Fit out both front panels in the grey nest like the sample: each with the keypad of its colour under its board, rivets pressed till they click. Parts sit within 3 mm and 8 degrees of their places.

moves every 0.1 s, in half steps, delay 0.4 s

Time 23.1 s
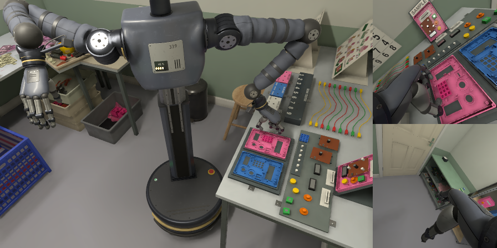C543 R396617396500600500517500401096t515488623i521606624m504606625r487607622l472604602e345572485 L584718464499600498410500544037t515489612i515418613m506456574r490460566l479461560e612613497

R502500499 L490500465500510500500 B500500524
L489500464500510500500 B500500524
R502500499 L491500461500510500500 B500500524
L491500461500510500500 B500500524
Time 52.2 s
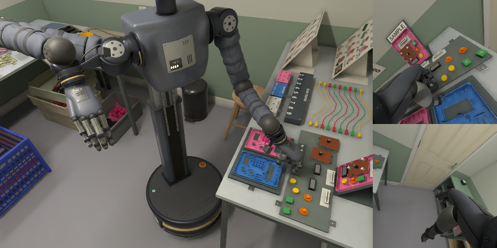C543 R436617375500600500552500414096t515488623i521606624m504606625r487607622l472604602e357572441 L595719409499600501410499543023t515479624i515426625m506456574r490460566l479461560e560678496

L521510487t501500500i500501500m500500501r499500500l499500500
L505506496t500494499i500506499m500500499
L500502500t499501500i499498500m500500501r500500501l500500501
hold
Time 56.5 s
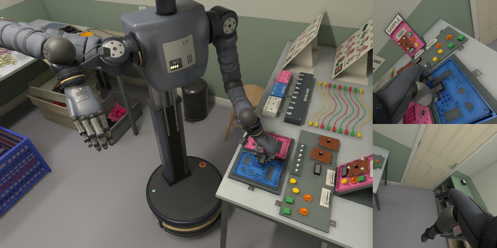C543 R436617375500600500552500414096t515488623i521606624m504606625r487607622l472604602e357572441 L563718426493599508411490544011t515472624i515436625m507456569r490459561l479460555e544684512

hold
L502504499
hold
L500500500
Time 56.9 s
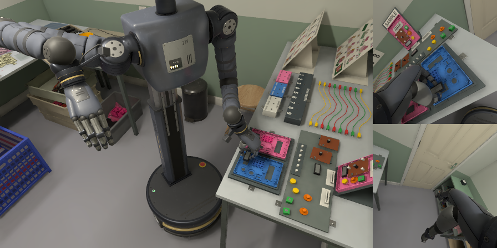C543 R436617375500600500552500414096t515488623i521606624m504606625r487607622l472604602e357572441 L553721431492599509411488544011t515472624i515437625m507456569r490459561l479460555e542683518

hold
hold
L500504500
L500508500
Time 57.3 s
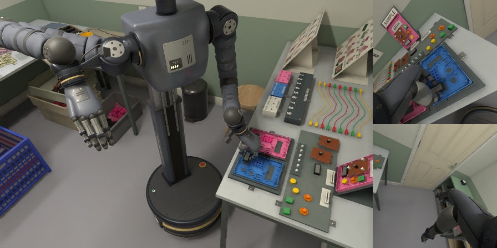C543 R436617375500600500552500414096t515488623i521606624m504606625r487607622l472604602e357572441 L553722431492599510411488544011t515472624i515437625m507456569r490459561l479460555e542683518

L498512501
L498514501502500499500
L499512498
L499508498
L499504498
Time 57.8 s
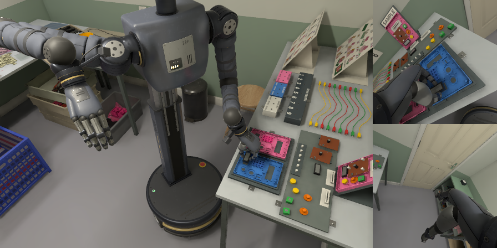C543 R436617375500600500552500414096t515488623i521606624m504606625r487607622l472604602e357572441 L553723431491599510411488544011t515472624i515436625m507456569r490459561l479460555e541683518

L499502496498500501500
L501500498496500501500
L504500501493500504500
L504500501492500502500
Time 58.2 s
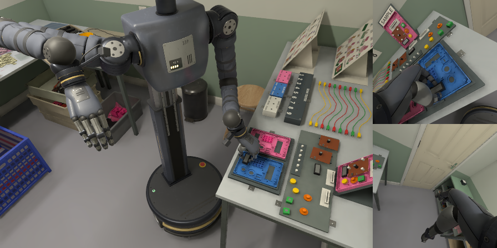C543 R436617375500600500552500414096t515488623i521606624m504606625r487607622l472604602e357572441 L553726431492599511411488544011t515472624i515437625m507456569r490459561l479460555e541683518

L502500501493498498500
L499500502493500490500
L495500504490500482500
L495500504494500485500
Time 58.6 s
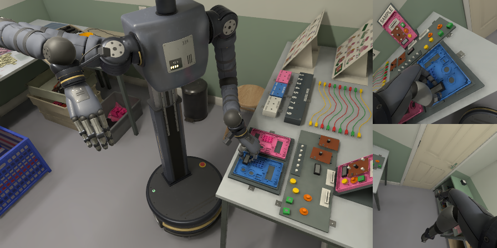C543 R436617375500600500552500414096t515488623i521606624m504606625r487607622l472604602e357572441 L553726431490599507411488544011t515472624i515436625m507456569r490459561l479460555e541683519

hold
hold
hold
hold
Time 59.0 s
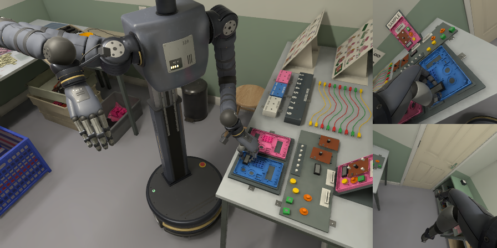C543 R436617375500600500552500414096t515488623i521606624m504606625r487607622l472604602e357572441 L553726431499600501410499544011t515472624i515437625m507456569r490459561l479460555e540683523

L500500500t501497499i500503499r500500499
Lt500499500i500501500r500500499
Lt500501500i500499500r500500501
Lt500502500i500498500r500500501
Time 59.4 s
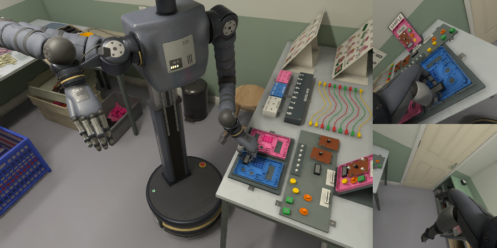C543 R436617375500600500552500414096t515488623i521606624m504606625r487607622l472604602e357572441 L553726431500600501410499544011t515472624i515437625m507456569r490459561l479460555e540683523

Lt500502500i500498500
Li500498500
Li500498500m500500501l500500501
hold
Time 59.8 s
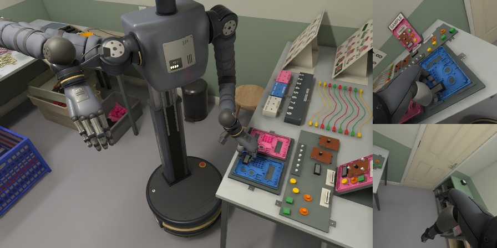C543 R436617375500600500552500414096t515488623i521606624m504606625r487607622l472604602e357572441 L553726431500600501410499544013t515473624i515435625m507456569r491459562l479460555e540683523

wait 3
L500492500
L500484500
L498476501m500500501r500500501l500501501
L502474499m500500502r500500502l500500502
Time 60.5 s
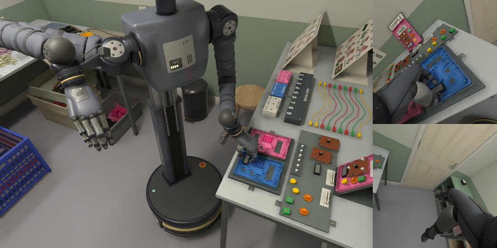C543 R436617375500600500552500414096t515488623i521606624m504606625r487607622l472604602e357572441 L553726431500600501410499544015t515474624i515433625m507456569r491459562l479460556e540683523

L522476496i500499500l500500502
L547482490m499500502r500500502
L575490484500498500500m499500502r499500502l500500501e546494486
L594498480m500500502
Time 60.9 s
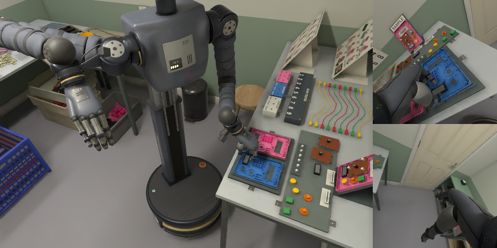C543 R436617375500600500552500414096t515488623i521606624m504606625r487607622l472604602e357572441 L553721431500600501410499544015t515474624i515433625m507456570r491459563l478460557e540683522

L604500478m500500502
L606500479500498500500l501501501
L608498478
L606498477
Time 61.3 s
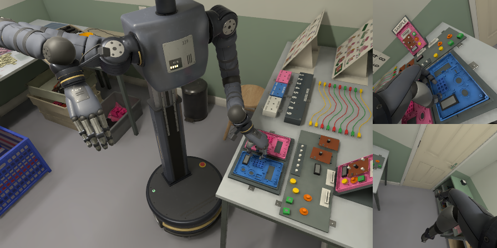C543 R436617375500600500552500414096t515488623i521606624m504606625r487607622l472604602e357572441 L565719428500600501410499544016t515474624i515432625m506456572r490459565l478460559e545682520

L606500477498498499500
L608500476e552480470
L606500477500498500500e552478466
L604500479
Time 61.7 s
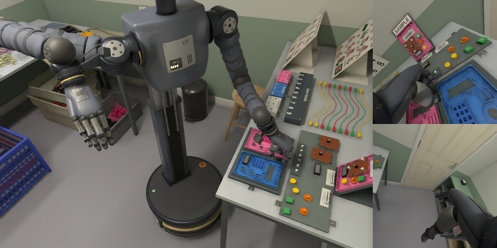C543 R436617375500600500552500414096t515488623i521606624m504606625r487607622l472604602e357572441 L588719423499600501410499543016t515474624i515431625m506457574r490459566l479461560e557680515

L592508481500498500500
L578516483
L545520491
L514516498
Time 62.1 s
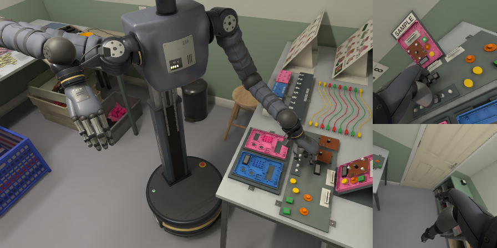C543 R436617375500600500552500414096t515488623i521606624m504606625r487607622l472604602e357572441 L612719418499600501409499542016t515474624i515431625m506457574r490459566l479461560e568676508

hold
L496502501499500498500
hold
hold
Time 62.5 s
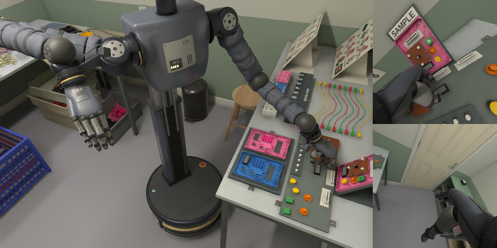C543 R436617375500600500552500414096t515488623i521606624m504606625r487607622l472604602e357572441 L626723415499600501409499541016t515474624i515431625m506457574r490459566l479461560e574672501

hold
L500506500
L500514500
L500520500
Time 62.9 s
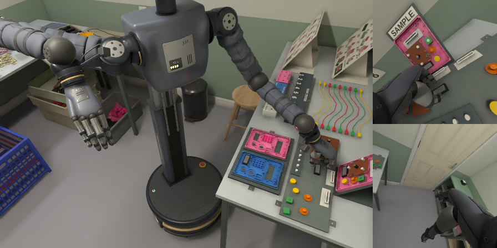C543 R436617375500600500552500414096t515488623i521606624m504606625r487607622l472604602e357572441 L625723415500600501409500541016t515474624i515431625m506457574r490459566l479461560e573672501

L500522500
L500516500
L500508500
hold
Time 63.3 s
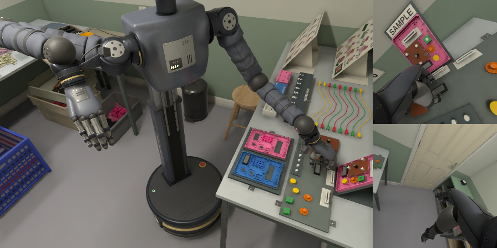C543 R436617375500600500552500414096t515488623i521606624m504606625r487607622l472604602e357572441 L625725415500600501409500541016t515474624i515431625m506457574r490459566l479461560e573673500

hold
hold
Lt500496500i500505500
hold
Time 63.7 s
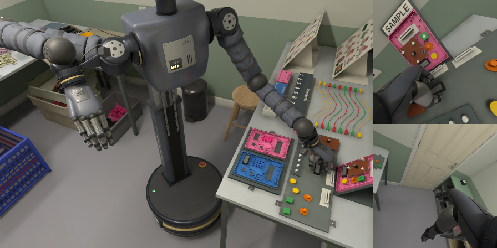C543 R436617375500600500552500414096t515488623i521606624m504606625r487607622l472604602e357572441 L625728415500600501409500541016t515474624i515431625m506457574r490459566l479461560e572673500

Lt500496500i500505500
Lt500499500
Lt500497499i500504499m500500499l500500499
Lm500500497r500500498l500500498
L500496500t500495499i500505499r500500497l500500497
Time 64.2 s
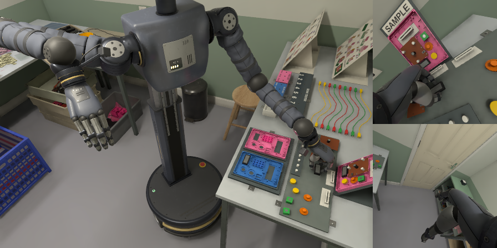C543 R436617375500600500552500414096t515488623i521606624m504606625r487607622l472604602e357572441 L625728415500600501409500541011t515472624i515435626m506457574r490459566l479461560e572673500

L500488500m500500497
L499474502m500500497r500500497l501499498
L494458508t501495499r500499498
L477456521501500502500l500499499
L454468543503500503500
L437482561503502503500e487508569
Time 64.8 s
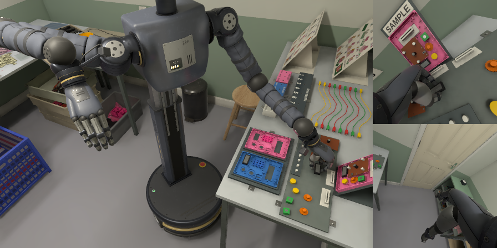C543 R436617375500600500552500414096t515488623i521606624m504606625r487607622l472604602e357572441 L625727415500600501409500541010t515471624i515436626m506456571r490460563l478461557e572673500

L431492569503502503500e482506578
L427500572505502503500e475504576
L427502570506502505500e472502573
L425500570504502505500e471498571
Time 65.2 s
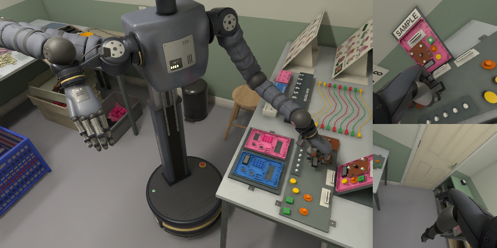C543 R436617375500600500552500414096t515488623i521606624m504606625r487607622l472604602e357572441 L618718422499600502409498541010t515471624i515436626m506456569r490459561l478460555e571674511

L425500570504502505500e469494572
L427500570506502505500e469490570
L427500570e468486568
L427502570505502503500
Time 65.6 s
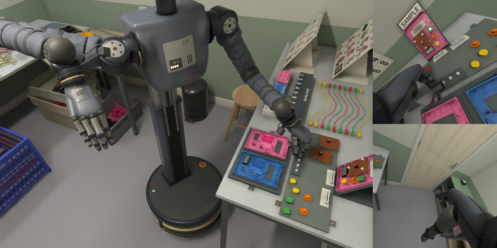C543 R436617375500600500552500414096t515488623i521606624m504606625r487607622l472604602e357572441 L604718436497600504409495542010t515471624i515436626m506456569r490459561l478460555e567675523

L427502570506502505500
L433506564
L443516554503500503500
L461520537
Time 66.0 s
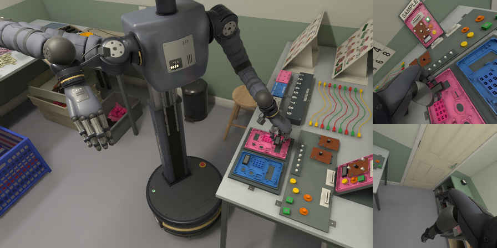C543 R436617375500600500552500414096t515488623i521606624m504606625r487607622l472604602e357572441 L586717453494600507410492543010t515471624i515436626m506456569r490459561l478460555e558671543

L484518515
L497512503
Lt500496499m500500499r500500499
hold
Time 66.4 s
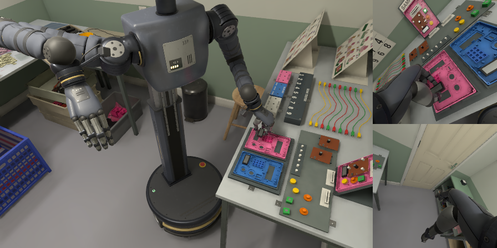C543 R436617375500600500552500414096t515488623i521606624m504606625r487607622l472604602e357572441 L573719465492599509411489544010t515471624i515436626m506456569r490459561l478460555e551668553

hold
hold
hold
hold
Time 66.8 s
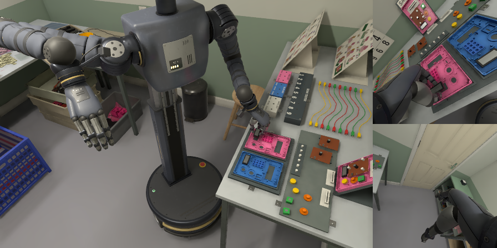C543 R436617375500600500552500414096t515488623i521606624m504606625r487607622l472604602e357572441 L571722467492599510411488544010t515471624i515436626m506456568r490459561l478460555e549667555

L499504498500502500500
L499508498
L500512500500502500500
L500516500500502500500
L500514500500502500500
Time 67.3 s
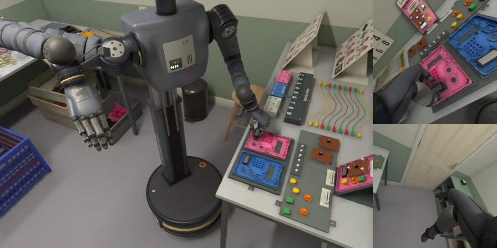C543 R436617375500600500552500414096t515488623i521606624m504606625r487607622l472604602e357572441 L571722467492599510411488544010t515471624i515436626m506456568r490459561l478460555e550667555

L499508498
L499504496
L499500496
L499500498497500503500
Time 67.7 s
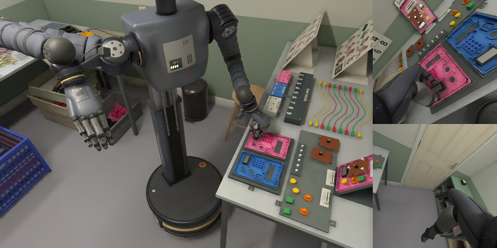C543 R436617375500600500552500414096t515488623i521606624m504606625r487607622l472604602e357572441 L571725467492599510412488545010t515471624i515436626m506456568r490459561l478460555e549667555

L502500499493500504500e509490510
L504500501492500502500
L504500501493500498500
L499502502492500488500
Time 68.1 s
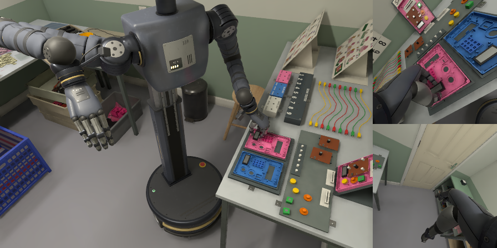C543 R436617375500600500552500414096t515488623i521606624m504606625r487607622l472604602e357572441 L571725466492599510412488546010t515471624i515436626m506456568r490459561l478460555e549668554

L495500506490500482500
L495500504492500488500
L496500501496500495500
Lt499495499i501504499
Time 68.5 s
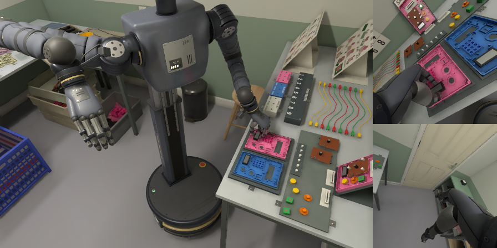C543 R436617375500600500552500414096t515488623i521606624m504606625r487607622l472604602e357572441 L571726466491599505412489546010t515471624i515436626m506456568r490459561l478460555e550666556

hold
Lt500496499i501503499
Lt501499500i500501500
Lt501501500i500499500
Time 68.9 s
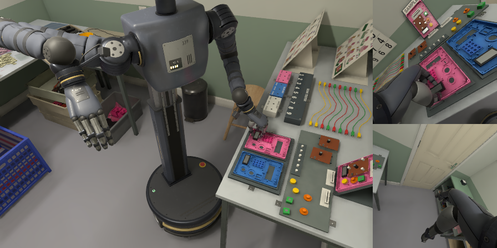C543 R436617375500600500552500414096t515488623i521606624m504606625r487607622l472604602e357572441 L571726467500600500411500546010t515472624i515437626m506456568r490459561l478460555e546665559

Lt500503500i499498500
Lt500504500i499497500
hold
hold
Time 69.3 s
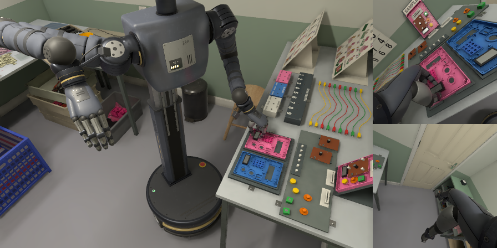C543 R436617375500600500552500414096t515488623i521606624m504606625r487607622l472604602e357572441 L571726467500600500411500546011t514472624i516436626m506456568r490459561l478460555e546665559

hold
hold
hold
Lt500502500
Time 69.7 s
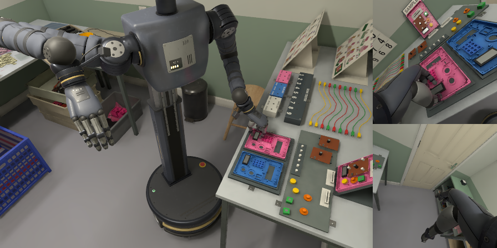C543 R436617375500600500552500414096t515488623i521606624m504606625r487607622l472604602e357572441 L571726467500600500411500546015t515475624i515433626m506456568r490459561l478460555e546665559

hold
L500498500
L500492500
L500484500t500503501
L499476502t501500500i500499499m500500502r500500501l500500501
L502474499t500498500r500501503l500500502
L513476480i500499500m500500502r500501504
L525482459t500498500m500500502r500501503l500500502
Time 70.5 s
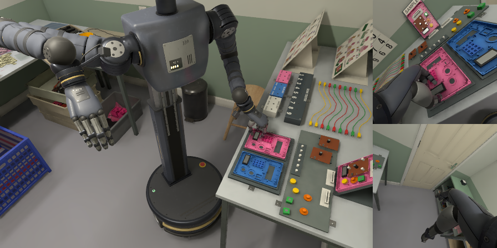C543 R436617375500600500552500414096t515488623i521606624m504606625r487607622l472604602e357572441 L571725467500600500411500546017t514476624i515433626m506456568r490459561l478460555e546665559

L539492436m500500502r500500502e533536436
L551498418m500500502r500500502e538540418
L557500410m500500502e537538406
L558500408m500500502l501501501e536532402
